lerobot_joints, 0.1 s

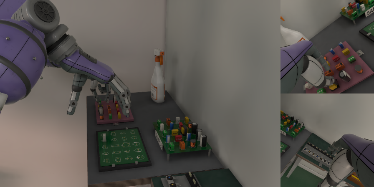R joints 155 65 -71 120 -88 101 -126, 459 -238 285, 0 0 -100, 100 0 0, 96, tips 15 -12 123, 21 106 124, 4 106 125, -13 107 122. L joints 126 91 -82 132 67 -67 47, 470 323 76, 1 -1 -100, -100 -2 -1, 8, tips 15 -30 124, 15 -64 126, 7 -43 74, -10 -40 66. Torso joints 227. Base. Camera 467 -822 546, 14 92 -37, 99 -15 -1
{"right_j1.pos": 155.3, "right_j2.pos": 65.4, "right_j3.pos": -70.7, "right_j4.pos": 120.0, "right_j5.pos": -88.5, "right_j6.pos": 100.8, "right_j7.pos": -125.9, "right_grip.pos": 100, "right_thumb_x.pos": 14.9, "right_thumb_y.pos": -12.0, "right_thumb_z.pos": 123.1, "right_index_x.pos": 21.1, "right_index_y.pos": 105.6, "right_index_z.pos": 124.2, "right_middle_x.pos": 3.9, "right_middle_y.pos": 106.3, "right_middle_z.pos": 125.3, "right_ring_x.pos": -12.5, "right_ring_y.pos": 106.7, "right_ring_z.pos": 121.6, "left_j1.pos": 125.8, "left_j2.pos": 90.6, "left_j3.pos": -81.8, "left_j4.pos": 131.9, "left_j5.pos": 67.2, "left_j6.pos": -66.9, "left_j7.pos": 47.5, "left_grip.pos": 8, "left_thumb_x.pos": 15.0, "left_thumb_y.pos": -30.3, "left_thumb_z.pos": 124.4, "left_index_x.pos": 15.2, "left_index_y.pos": -63.5, "left_index_z.pos": 125.7, "left_middle_x.pos": 6.7, "left_middle_y.pos": -43.3, "left_middle_z.pos": 74.2, "left_ring_x.pos": -10.2, "left_ring_y.pos": -40.3, "left_ring_z.pos": 66.0, "t1.pos": 227.0, "forward.pos": 0.0, "left.pos": 0.0, "turn_left.pos": 0.0}

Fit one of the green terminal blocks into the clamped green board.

{"right_j1.pos": 155.8, "right_j2.pos": 65.1, "right_j3.pos": -70.5, "right_j4.pos": 119.5, "right_j5.pos": -88.2, "right_j6.pos": 101.3, "right_j7.pos": -126.1, "right_grip.pos": 100, "right_thumb_x.pos": 14.9, "right_thumb_y.pos": -12.0, "right_thumb_z.pos": 123.1, "right_index_x.pos": 21.1, "right_index_y.pos": 105.6, "right_index_z.pos": 124.3, "right_middle_x.pos": 3.9, "right_middle_y.pos": 106.3, "right_middle_z.pos": 125.3, "right_ring_x.pos": -12.6, "right_ring_y.pos": 106.7, "right_ring_z.pos": 121.6, "left_j1.pos": 126.5, "left_j2.pos": 96.5, "left_j3.pos": -82.9, "left_j4.pos": 128.2, "left_j5.pos": 71.3, "left_j6.pos": -62.7, "left_j7.pos": 38.0, "left_grip.pos": 8, "left_thumb_x.pos": 14.9, "left_thumb_y.pos": -30.4, "left_thumb_z.pos": 124.4, "left_index_x.pos": 14.9, "left_index_y.pos": -64.1, "left_index_z.pos": 125.7, "left_middle_x.pos": 6.7, "left_middle_y.pos": -43.3, "left_middle_z.pos": 74.3, "left_ring_x.pos": -10.2, "left_ring_y.pos": -40.4, "left_ring_z.pos": 66.1, "t1.pos": 223.5, "forward.pos": -0.1, "left.pos": -0.1, "turn_left.pos": 0.0}
